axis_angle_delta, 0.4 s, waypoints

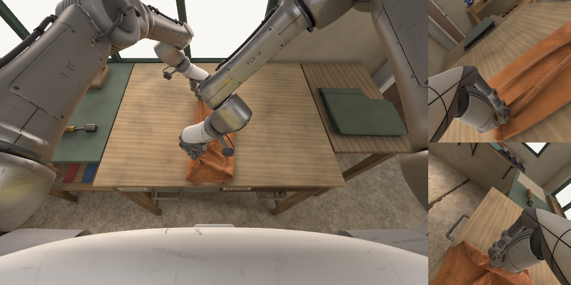R 409 65 893, 0 1 -100, 7 100 1, 0, tips 17 42 136, 28 54 136, 6 54 136, -12 52 131. L 716 58 856, 0 0 -100, 5 100 0, 0, tips 17 -44 134, 25 -50 134, 5 -53 136, -12 -52 132. Base. Head 0 59. Camera 125 1 1447, 51 0 -86, 0 -100 0

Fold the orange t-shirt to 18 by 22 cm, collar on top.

right position: -0.3 -3.6 -2.1; rotation: -0.99 0.13 0.09 0.5; thumb: 0.4 3.5 -1.6; index: -0.7 -1.7 -0.8; middle: 0.0 -1.0 -0.5; ring: 0.0 0.0 0.0
left position: -0.1 -2.0 -1.0; rotation: -0.29 -0.96 -0.07 0.1; thumb: 0.4 -2.9 -1.4; index: -0.5 1.5 -0.7; middle: 0.0 1.0 -0.5; ring: 0.0 0.0 0.0
base: 0.0 0.0 0.0
